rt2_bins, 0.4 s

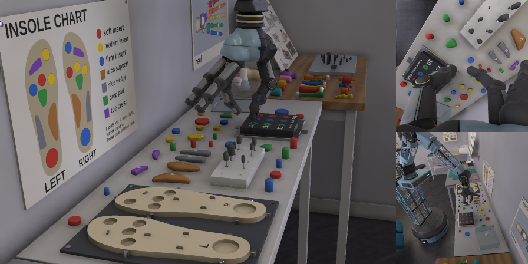R 776 -89 901, 3 5 -100, 47 88 6, 22, tips 0 -24 176, 30 124 157, 0 21 178, -30 125 157. Base. Camera 154 814 1210, 61 -72 -32, -77 -64 -3

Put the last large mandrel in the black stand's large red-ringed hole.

0 100 194 126 128 128 128 218 128 128 128 128 128 128 128 128 128 128 128 128 128 128 128
